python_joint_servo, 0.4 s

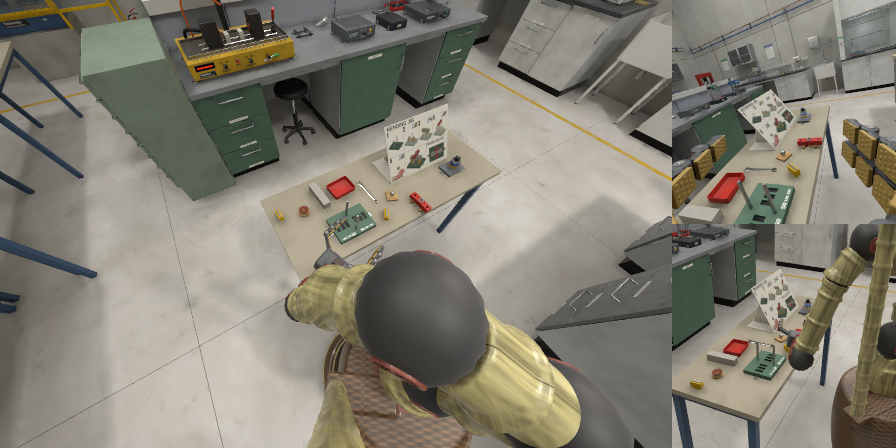R joints -68 -15 64 111 -79 90 -7, 382 153 1106, 84 -53 -7, -54 -81 -22, 132. Torso joints 240. Base. Camera 39 205 1715, 52 5 -86, 10 -100 0
arm.servo_j([-1.191, -0.260, 1.116, 1.937, -1.371, 1.565, -0.115])
arm.gripper.move(0.132)
torso.move(0.240)
base.move(0.000, 0.000, 0.000)

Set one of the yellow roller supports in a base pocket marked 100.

arm.servo_j([-1.193, -0.257, 1.116, 1.934, -1.371, 1.566, -0.116])
base.move(0.037, -0.093, 0.107)
